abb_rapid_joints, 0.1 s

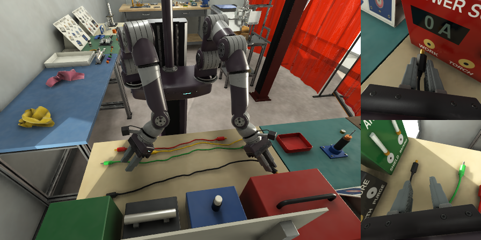R joints -17 33 27 97 104 -46 146, 498 -215 974, 32 -63 -70, -88 -47 2, 36. L joints 9 15 75 60 50 -27 139, 562 344 941, 63 45 -63, 46 -87 -17, 19. Torso joints 762. Base. Camera 881 -59 1538, -73 9 -68, 13 99 0
T_ROB_R: MoveAbsJ [-17.5,33.2,26.7,96.6,103.6,-46.1,145.8], vmax, fine, tool0;
T_ROB_R: g_MoveTo 36.3;
T_ROB_L: MoveAbsJ [8.5,15.4,75.2,60.0,50.2,-27.4,138.7], vmax, fine, tool0;
T_ROB_L: g_MoveTo 18.9;
Set_torso [761.8];
Set_base [0.0,0.0,0.0];

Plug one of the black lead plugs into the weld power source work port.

T_ROB_L: MoveAbsJ [12.8,12.2,81.4,56.1,34.4,-23.4,142.9], vmax, fine, tool0;
T_ROB_L: g_MoveTo 9.8;
Set_base [0.2,0.0,0.0];
